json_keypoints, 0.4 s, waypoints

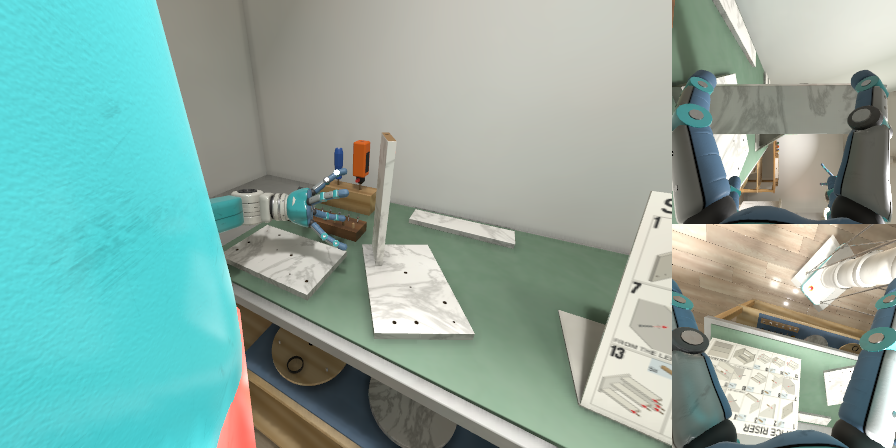R 377 -184 373, 0 0 -100, 0 100 0, 126, tips 0 -105 99, 104 0 100, 0 104 100, -104 0 100. L 397 495 154, 85 -52 -1, 37 60 71, 126, tips 0 86 115, 86 0 115, 0 -86 115, -86 0 115. Base. Head 59 30. Camera 122 78 401, 44 74 -50, 86 -51 0
{"right": {"points": [376.9, -183.9, 492.9, 377.0, -256.8, 372.8, 376.8, -110.7, 372.9], "thumb": [0.0, -104.7, 99.2], "index": [103.9, 0.0, 100.4], "middle": [0.0, 103.9, 100.4], "ring": [-103.9, 0.0, 100.4]}, "left": {"points": [294.9, 557.4, 155.1, 424.2, 538.3, 206.4, 370.3, 451.3, 102.2], "thumb": [0.0, 85.7, 115.1], "index": [85.9, 0.0, 114.5], "middle": [0.0, -86.4, 114.8], "ring": [-86.2, 0.0, 114.7]}, "base": [0.0, 0.0, 0.000], "head": [1.031, 0.523]}

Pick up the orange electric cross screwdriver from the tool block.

{"right": {"points": [377.2, -184.0, 492.9, 377.2, -256.9, 372.8, 377.0, -110.8, 372.9], "thumb": [0.0, -105.3, 99.6], "index": [105.2, 0.0, 99.2], "middle": [0.0, 105.2, 99.2], "ring": [-105.2, 0.0, 99.2]}, "left": {"points": [294.8, 557.5, 154.7, 424.2, 538.5, 206.1, 370.2, 451.4, 101.9], "thumb": [0.0, 85.9, 114.7], "index": [86.8, 0.0, 113.9], "middle": [0.0, -86.3, 114.5], "ring": [-86.6, 0.0, 114.2]}, "base": [-2.1, -2.0, 0.035], "head": [1.030, 0.523]}
